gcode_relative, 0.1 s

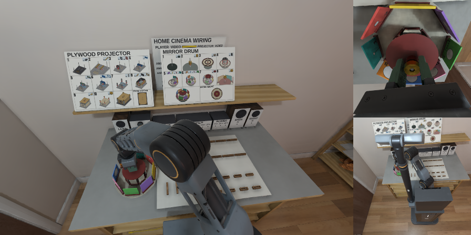R 402 334 147, 0 0 -100, -99 -15 0, 29. Base. Head -6 39. Camera 25 158 740, 77 -8 -63, -10 -100 0

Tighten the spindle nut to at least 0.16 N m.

G91 G1 X0.0 Y0.0 Z0.0 A0.0 B0.0 C0.0 S45.7
